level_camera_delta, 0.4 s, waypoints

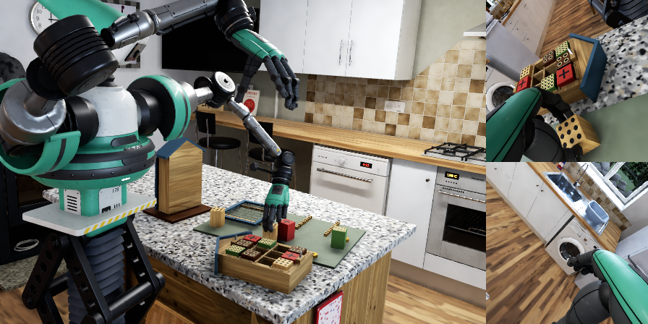R 48 82 899, 0 100 0, 89 0 -46, 96, tips 15 -12 123, 21 106 124, 4 106 125, -13 107 122, -28 104 102. L 114 536 1394, 0 100 1, 25 -1 97, 39, tips 15 -18 124, 24 -72 125, 6 -72 126, -10 -40 65, -21 -39 59. Base. Camera 608, 1 23 97, 100 -5 0

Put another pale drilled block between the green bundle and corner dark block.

R500500500 L501478499500502500483t501481497i499510498m499510497r500500496l501499496 B500500500
